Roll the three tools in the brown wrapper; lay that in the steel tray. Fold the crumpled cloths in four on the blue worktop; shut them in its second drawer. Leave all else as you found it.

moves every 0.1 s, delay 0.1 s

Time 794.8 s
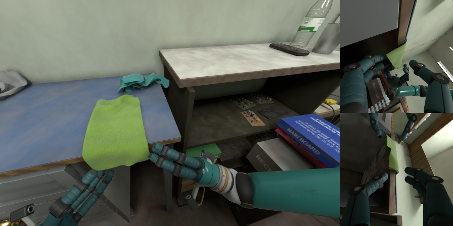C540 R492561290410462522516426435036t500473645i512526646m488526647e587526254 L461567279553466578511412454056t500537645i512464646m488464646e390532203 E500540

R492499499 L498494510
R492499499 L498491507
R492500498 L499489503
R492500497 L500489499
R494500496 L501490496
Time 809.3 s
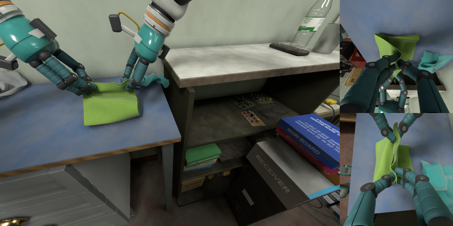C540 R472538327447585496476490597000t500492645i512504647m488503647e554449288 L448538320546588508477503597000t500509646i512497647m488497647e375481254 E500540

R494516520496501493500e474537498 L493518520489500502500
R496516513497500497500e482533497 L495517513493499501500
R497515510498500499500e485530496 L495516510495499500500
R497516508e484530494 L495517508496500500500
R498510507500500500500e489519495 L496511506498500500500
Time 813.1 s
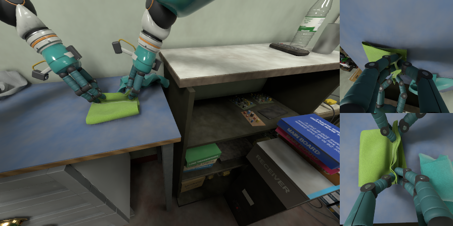C540 R469550336454588489477500597000t500492645i512504647m488503647e539475286 L445550329546588492478521595000t500509646i512497647m488498647e388489266 E500540

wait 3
Rt500521488i500483491m500483491 Lt500478488i500518490m500517491
Rt500512493i500492495m500492495 Lt500487493i500509494m500508495
Rt500497498i500507499m500507499 Lt500502498i500493498m500492499
Rt500487500i500516500m500516500 Lt500512500i500483499m500483500
Rt500485501i500517501m500517500 Lt500515501i500483500m500482500
Ri500512501 Li500484500
Rt500496500i500505500m500505500 Lt500504500i500493500m500494500
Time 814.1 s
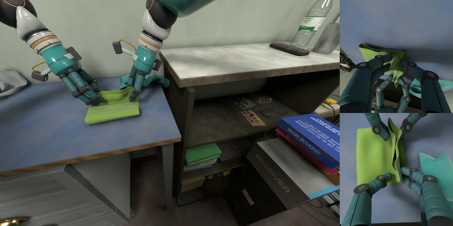C540 R469550336454588489477500597022t500480645i512519647m488518647e539475286 L445551328546589491478521595022t500520646i512482646m488482646e388489266 E500540

Ri500501500 Li500499500m500499500
L500501500
R500501500 Lt500497499i500501500m500502500
R500501501 L500501501t500493498i500503499m500504499
R499501502501500500500 L500500502t500492498i500505499m500506499
R499500503502500501500 L499500504i500504499m500504499
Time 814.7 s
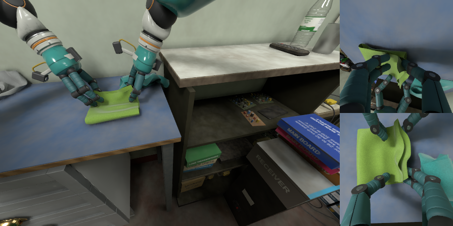C540 R469550336454588489477500597027t500478645i512522647m488521647e539475286 L445551328546589492477521595021t500518644i512479646m488481646e388489266 E500540

R499500504502500501500 L499500505t500498500i500502500
R499499505502500500500 L499499505t500500501
R499499505503500500500 L498498505t500502501m500500501
R500498506504500501500 L497498506i500500501
R501497507504500501500 L497497507
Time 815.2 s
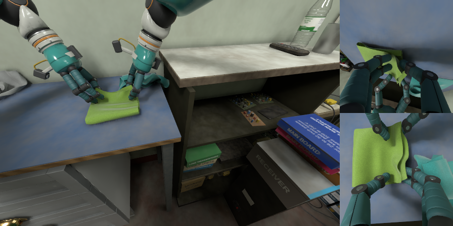C540 R468550338453588494477495597027t500478645i512522647m488521647e538475286 L444550331546589492477521595016t500515644i512482646m488484646e390489267 E500540

R501494506503500501500 L497494506
R502488504502500501500 L495489505
R504482503502500501500 L493484503t500501501
R507475500 L492477500
R509471496 L492472498t500506501i500497500m500495500
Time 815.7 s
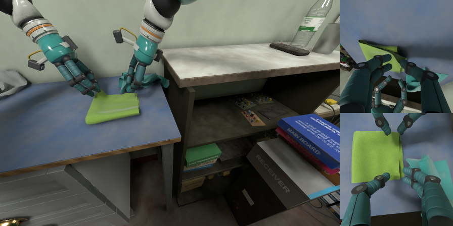C540 R470543341452588498477489597027t500478645i512522647m488521647e543470287 L441544334546589492477521595017t500517645i512482646m488484646e390486268 E500540

R509467492 L492468496
R509470490e519469502 L493469496t500504500i500498500m500496500
R506482493e510480500 L496481498
Re502494500
hold
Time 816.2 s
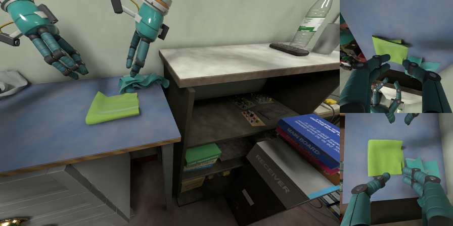C540 R474530338452588499477489597027t500478645i512522647m488521647e553456289 L438531332546589492477520595026t500522645i512479647m488479646e386480267 E500540

hold
hold
R500499499t500499500i500501500m500501500 Lt500501500i500499500m500499500
R503497497499500502500t500493500i500506500m500507500 L502500497501500502500t500509500i500491500m500491500
R507493494499501504500 L505500493503500504500
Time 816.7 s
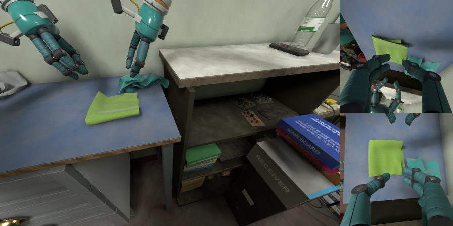C540 R474530337452587498477489597028t500477645i512522647m488522647e553456289 L438531332545589492477520595027t500523645i512479647m488478646e386480267 E500540

R512489489498501508500i500505500m500505500 L508500489505499506500
R514485485497501511500 L511500486506499508500e490491492
R516484484497502512500 L512500485506499509500
R517482484497502512500 L513500485506500509500
R517484483497501512500 L513503485506500509500
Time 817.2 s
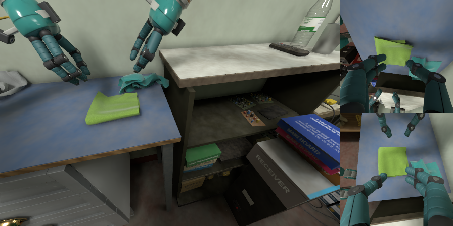C540 R480522330437578497481489598040t500471645i512528647m488528647e569453288 L443531326533594502474507596044t500531645i512470647m488470646e382477263 E500540

R517486483497501513500 L514504486507500509500
R517489482497501513500e542518489 L515506488507499509500
R518490481497501512500e540521487 L515508488506499509500
R519492481497501512500e538520484 L516511488506500510500
R518492481497501513500e535522482 L516510489507500509500
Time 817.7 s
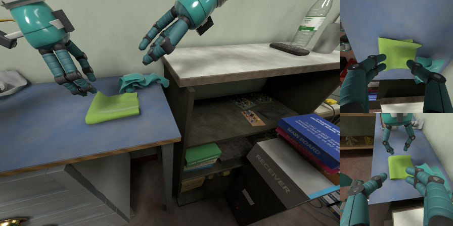C540 R489515321421562495486490599040t500471645i512528647m488528647e592459282 L450534319516598514474491596044t500531645i512470647m488470646e382475264 E500540

R518495480496501513500e534527480 L517512488506500509500
R519496480497501512500e532527478 L516512488506499509500
R519495480497501512500e530527475 L516511489506499509500
R518495480497501512500e527529474 L516511490506500509500
R514496485498501510500e520525478 L513510491505500508500
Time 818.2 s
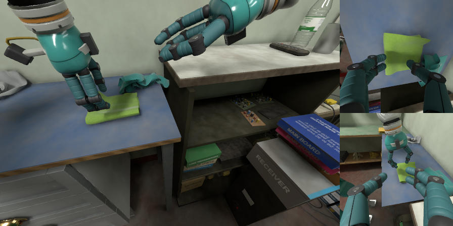C540 R500511309409540494491493599040t500471645i512528647m488528647e613475268 L459541313497596527476473593044t500531645i512470647m488470646e391480271 E500540

R510498490498501507500e513518485 L509507494504500505500
R504498495e506510492 L504502497502500502500
Re502505497
hold
R500501500
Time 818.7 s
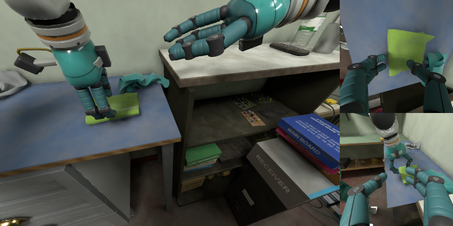C540 R503510306406534495492494600040t500471645i512528647m488528647e616480264 L461543311493595530478469592044t500531645i512470647m488470646e394481273 E500540

hold
hold
hold
R500501499
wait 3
L500503501
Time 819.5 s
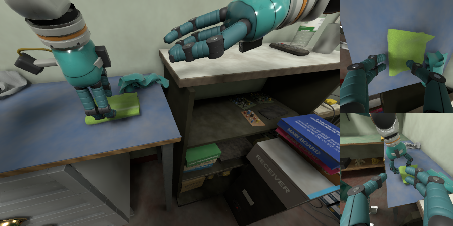C540 R503510306406534495492494600040t500471645i512528647m488528647e616480264 L461543311493595530478469592044t500531645i512470647m488470646e394481273 E500540

L500506502
L500510502
L500512503
L501514503
L501513503
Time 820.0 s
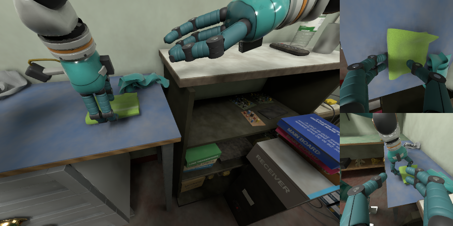C540 R503510306406534495492494600040t500471645i512528647m488528647e616480264 L461547312493595530478469592044t500531645i512470647m488470646e394483272 E500540

L500510502
L500507502
L500504501
hold
hold
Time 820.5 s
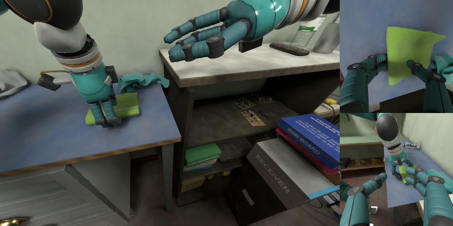C540 R503510306406534495492494600040t500471645i512528647m488528647e616480264 L462551313493595530478469592044t500531645i512470647m488470646e395486272 E500540

Lt500496500i500504500m500504500
Lt500495500i500505500m500505500
Lt500495500i500505500m500505500
Lt500495500i500505500m500505500
Lt500495500i500505500m500505500
Lt500495500i500505500m500505500
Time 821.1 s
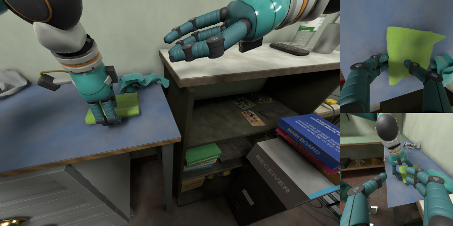C540 R503510306406534495492494600040t500471645i512528647m488528647e616480264 L462551313493595530478469592031t500524645i512477647m488476646e395486272 E500540

Lt500495500i500505500m500505500
Lt500495500i500505500m500505500
Lt500495500i500505500m500505500
Lt500495500i500505500m500505500
Lt500495500i500505500m500505500
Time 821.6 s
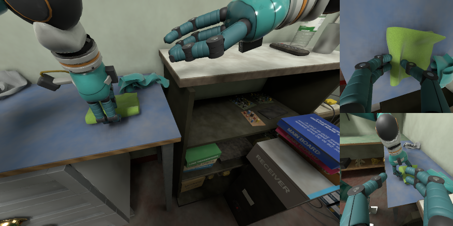C540 R503510306406534495492494600040t500471645i512528647m488528647e616480264 L462551313493595530478469592016t500517645i512484647m488483647e395486272 E500540

Lt500495500i500505500m500505500
Lt500495500i500505500m500505500
Lt500495500i500505500m500505500
Lt500495500i500506500m500505500
Lt500495500i500506500m500505500
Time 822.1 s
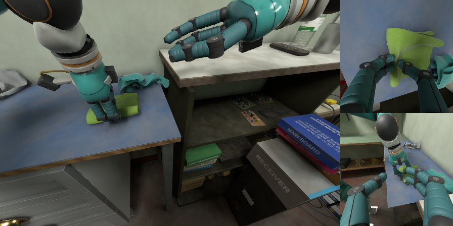C540 R503510306406534495492494600040t500471645i512528647m488528647e616480264 L462551313493595530478469592002t500510646i512490647m488490647e395486272 E500540

Lt500495500i500506500m500506500
Lt500494499i500507499m500506499
Lt500497499i500508499m500507499
Lt500493497i500507497m500506498
Lt500484492i500513493m500512494
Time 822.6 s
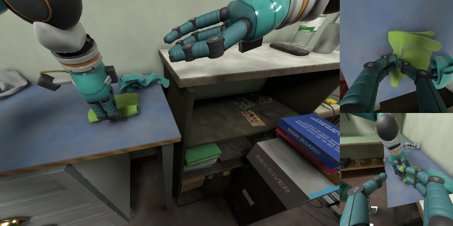C540 R503510306406534495492494600040t500471645i512528647m488528647e616480264 L462551313493595530478469592000t500508647i512494649m488494648e395486272 E500540

Lt500476487i500518490m500518491
Lt500475486i500519490m500519490
hold
L500501501
hold
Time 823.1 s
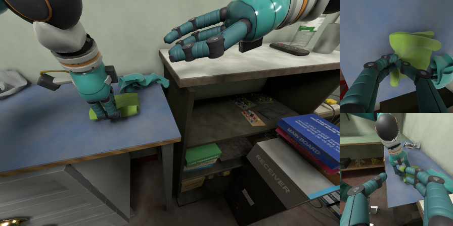C540 R503510306406534495492494600040t500471645i512528647m488528647e616480264 L462551313493595530478469592000t500506646i512495647m488495647e395486272 E500540

L500501500
hold
L499502500
hold
L500502501
hold
L500502500
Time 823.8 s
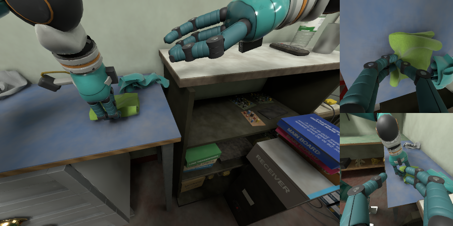C540 R503510306406534495492494600040t500471645i512528647m488528647e616480264 L462552313493595530478469592000t500506646i512495647m488495647e395486272 E500540

L500501499
L500501499
L500501499
hold
L500500498
L500500498
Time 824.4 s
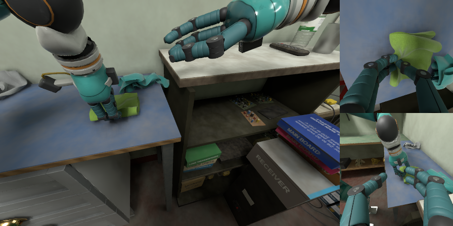C540 R503510306406534495492494600040t500471645i512528647m488528647e616480264 L462552313493595530478469592000t500506646i512495647m488495647e395486272 E500540

hold
L500500500
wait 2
L500499500t500480489i500515492m500515492
L500498500t500497496i500500497m500500497
L500498500t500516499i500483499m500483499
L500498500t500523500i500477500m500478500
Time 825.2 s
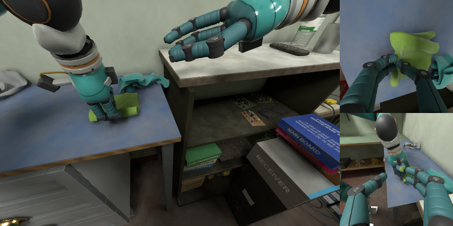C540 R503510306406534495492494600040t500471645i512528647m488528647e616480264 L462552312493595530478469592000t500507645i512494646m488493646e395486272 E500540

Lt500522501i500478501m500480501
L501499499499500500500t500511500i500489500m500489500
L501499498497500499500m500496500
L501499497496500499500
L500499497496500499500
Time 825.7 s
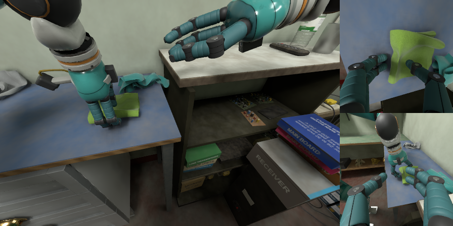C540 R503510306406534495492494600040t500471645i512528647m488528647e616480264 L462551312494596527477472593040t500529645i512472646m488472647e395485272 E500540

L501499497496500499500
L501499497496500499500
L501499497496500499500
L500499498
L500499499498500500500
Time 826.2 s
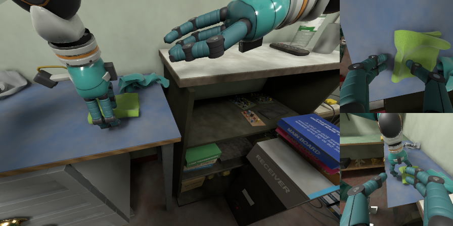C540 R503510306406534495492494600040t500471645i512528647m488528647e616480264 L462550310495598521477479595040t500529645i512472646m488472647e395485272 E500540

hold
hold
hold
L499503502
L499506505
L499507504
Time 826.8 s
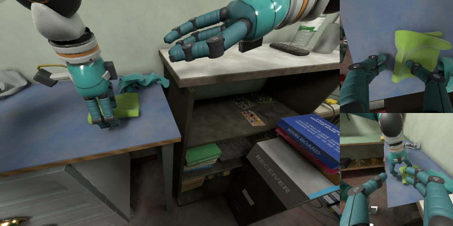C540 R503510306406534495492494600040t500471645i512528647m488528647e616480264 L462551310495598519477480595040t500529645i512472646m488472647e396485273 E500540

L499505503
hold
L500501500
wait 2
Lt500495500i500505500m500505500
hold
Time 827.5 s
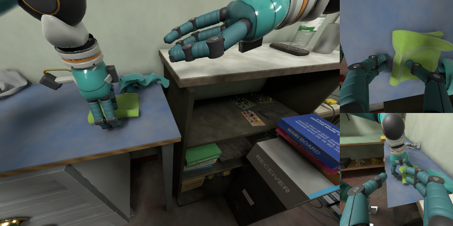C540 R503510306406534495492494600040t500471645i512528647m488528647e616480264 L462553311495598519477480595040t500529645i512472646m488472647e396486273 E500540

Lm500505500
Lt500496500i500505500m500505500
Lt500496500m500505500
Lt500496500i500504500m500505500
Lt500496500i500505500m500505500
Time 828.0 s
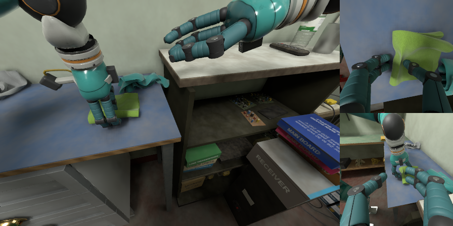C540 R503510306406534495492494600040t500471645i512528647m488528647e616480264 L462553311495598519477480595027t500523645i512479646m488479647e396486273 E500540

Lt500496500m500505500
Lt500496500i500505500m500505500
Lt500496500i500505500m500505500
Lt500496500i500505500m500505500
Lt500496500i500505500m500505500
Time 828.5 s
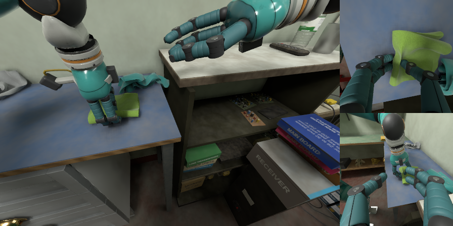C540 R503510306406534495492494600040t500471645i512528647m488528647e616480264 L462553311495598519477480595014t500517645i512485646m488486647e396486273 E500540

Lt500495500i500505500m500505500
Lt500495500i500505500m500505500
Lt500495500i500505500m500506500
Lt500495500i500505500m500506500
Lt500499499i500505500m500507499
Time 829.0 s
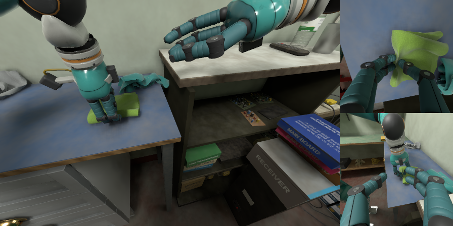C540 R503510306406534495492494600040t500471645i512528647m488528647e616480264 L462553311495598519477480595003t500512646i512492647m488492647e396486273 E500540

Lt500499499i500506500m500507499
Lt500493497i500504498m500505497
Lt500484494i500509495m500510495
Lt500477489i500514492m500515491
Lt500476488i500515492m500517491
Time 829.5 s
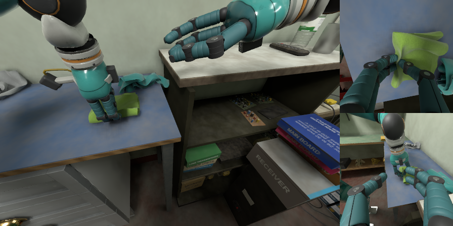C540 R503510306406534495492494600040t500471645i512528647m488528647e616480264 L462553311495598519477480595000t500512646i512496647m488496647e396486273 E500540

hold
L500501501
L500501502501500500500
L499501502503500500500
L499501503504500501500
L499501504504500501500
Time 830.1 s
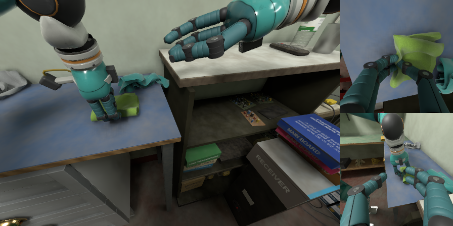C540 R503510306406534495492494600040t500471645i512528647m488528647e616480264 L462552312495597522477478595000t500509645i512497646m488497647e396486272 E500540

L499501504504500501500
L499502503505500501500
L499502503506500502500
L499502503506500502500
L499502504508500502500
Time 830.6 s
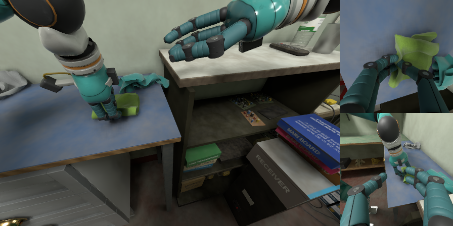C540 R503510306406534495492494600040t500471645i512528647m488528647e616480264 L461553314492595531478468592000t500509645i512497646m488497647e396487272 E500540

L499502504510500502500
L499502503511500502500
L499501503511500503500
L499501503509500502500
L500501503505500501500
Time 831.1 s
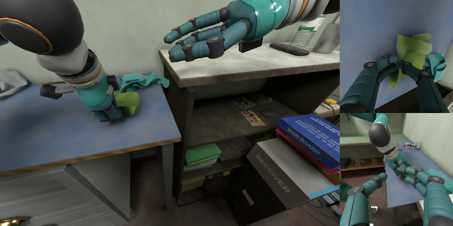C540 R503510306406534495492494600040t500471645i512528647m488528647e616480264 L461553315489587547480451585000t500509645i512497646m488497647e396489272 E500540

hold
hold
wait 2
L499497501
L498492502
L497487503
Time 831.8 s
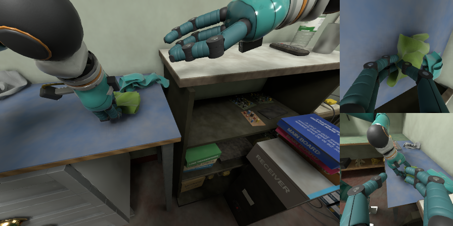C540 R503510306406534495492494600040t500471645i512528647m488528647e616480264 L461552316488586549480450584000t500509645i512497646m488497647e396489272 E500540

L496483503
L495481504
L494482504
L494482505
L494482505
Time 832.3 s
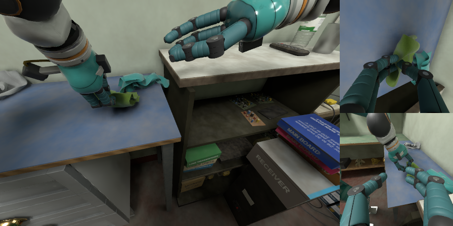C540 R503510306406534495492494600040t500471645i512528647m488528647e616480264 L458543318489586549480450584000t500509645i512497646m488497647e393483272 E500540

L495486504
L496491503
L498496501
hold
L500500500
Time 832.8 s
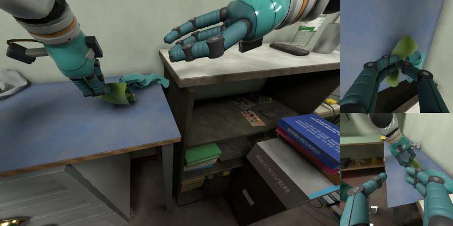C540 R503510306406534495492494600040t500471645i512528647m488528647e616480264 L456537319488587549480450584000t500509645i512497646m488497647e391479271 E500540

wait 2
L500504497501500500500
L500508494503500501500
L500513490505500502500
L501516487507500502500
L501517484507500501500
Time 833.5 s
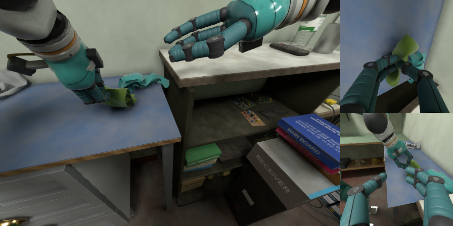C540 R503510306406534495492494600040t500471645i512528647m488528647e616480264 L456542316487583555481444580000t500509645i512497646m488497647e391483270 E500540

L501516484506500501500
L501516484505500501500
L501516484504500501500
L501512487503500501500
L500509491502500501500
